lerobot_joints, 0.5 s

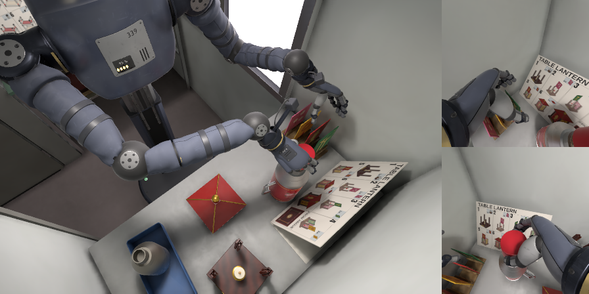R joints 67 -12 -86 65 29 -53 102, 554 286 338, 0 56 -83, 100 1 0, 58, tips 15 7 124, 24 79 125, 6 80 125, -10 42 56, -22 42 51. L joints -2 27 18 120 8 -80 74, 496 451 332, 51 -19 -84, -36 -93 0, 85, tips 15 4 124, 21 -97 125, 4 -97 125, -12 -97 122, -27 -95 107. Torso joints 929. Base. Camera 690 -97 1064, -38 24 -89, 58 82 -2
{"right_j1.pos": 67.3, "right_j2.pos": -12.4, "right_j3.pos": -86.3, "right_j4.pos": 65.2, "right_j5.pos": 29.4, "right_j6.pos": -53.5, "right_j7.pos": 101.7, "right_grip.pos": 60, "right_thumb_x.pos": 15.2, "right_thumb_y.pos": 6.9, "right_thumb_z.pos": 124.4, "right_index_x.pos": 23.8, "right_index_y.pos": 78.7, "right_index_z.pos": 125.2, "right_middle_x.pos": 6.3, "right_middle_y.pos": 80.3, "right_middle_z.pos": 125.3, "right_ring_x.pos": -10.4, "right_ring_y.pos": 42.2, "right_ring_z.pos": 55.7, "right_little_x.pos": -22.1, "right_little_y.pos": 42.1, "right_little_z.pos": 50.7, "left_j1.pos": -2.3, "left_j2.pos": 26.6, "left_j3.pos": 18.4, "left_j4.pos": 119.8, "left_j5.pos": 7.8, "left_j6.pos": -79.9, "left_j7.pos": 73.8, "left_grip.pos": 89, "left_thumb_x.pos": 15.1, "left_thumb_y.pos": 3.8, "left_thumb_z.pos": 124.2, "left_index_x.pos": 21.2, "left_index_y.pos": -96.6, "left_index_z.pos": 125.0, "left_middle_x.pos": 4.4, "left_middle_y.pos": -96.5, "left_middle_z.pos": 125.4, "left_ring_x.pos": -12.5, "left_ring_y.pos": -97.1, "left_ring_z.pos": 122.1, "left_little_x.pos": -27.3, "left_little_y.pos": -94.9, "left_little_z.pos": 107.0, "t1.pos": 929.0, "forward.pos": 0.0, "left.pos": 0.0, "turn_left.pos": 0.0}

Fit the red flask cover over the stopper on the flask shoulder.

{"right_j1.pos": 63.2, "right_j2.pos": -13.7, "right_j3.pos": -89.3, "right_j4.pos": 59.6, "right_j5.pos": 25.6, "right_j6.pos": -47.8, "right_j7.pos": 103.3, "right_grip.pos": 44, "right_thumb_x.pos": 16.0, "right_thumb_y.pos": 28.1, "right_thumb_z.pos": 122.5, "right_index_x.pos": 22.7, "right_index_y.pos": 68.8, "right_index_z.pos": 124.1, "right_middle_x.pos": 6.2, "right_middle_y.pos": 68.5, "right_middle_z.pos": 122.9, "right_ring_x.pos": -10.6, "right_ring_y.pos": 42.4, "right_ring_z.pos": 55.6, "right_little_x.pos": -21.7, "right_little_y.pos": 42.1, "right_little_z.pos": 50.5, "left_j1.pos": -2.4, "left_j2.pos": 26.5, "left_j3.pos": 18.4, "left_j4.pos": 119.8, "left_j5.pos": 7.7, "left_j6.pos": -79.7, "left_j7.pos": 73.8, "left_grip.pos": 89, "left_thumb_x.pos": 15.2, "left_thumb_y.pos": 3.7, "left_thumb_z.pos": 124.3, "left_index_x.pos": 21.1, "left_index_y.pos": -96.6, "left_index_z.pos": 125.0, "left_middle_x.pos": 4.5, "left_middle_y.pos": -96.6, "left_middle_z.pos": 125.4, "left_ring_x.pos": -12.4, "left_ring_y.pos": -97.3, "left_ring_z.pos": 122.0, "left_little_x.pos": -27.8, "left_little_y.pos": -97.2, "left_little_z.pos": 105.9, "t1.pos": 929.9, "forward.pos": 0.1, "left.pos": 0.0, "turn_left.pos": 0.0}
